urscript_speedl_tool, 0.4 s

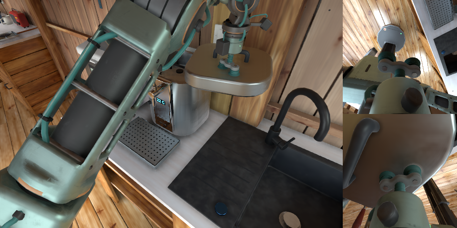R 158 296 522, 0 100 1, 49 1 -87, 0. L -413 88 372, 0 100 0, 99 0 10, 40. Camera 696, -3 67 75, 100 4 0

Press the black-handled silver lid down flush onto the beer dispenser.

speedl(in_tool([-0.078, -0.204, 0.013, -0.01, 0.01, 0.65]), a=5) # right
rq_move(255) # right
speedl(in_tool([0.000, 0.000, 0.000, 0.00, 0.00, 0.00]), a=5) # left
rq_move(0) # left
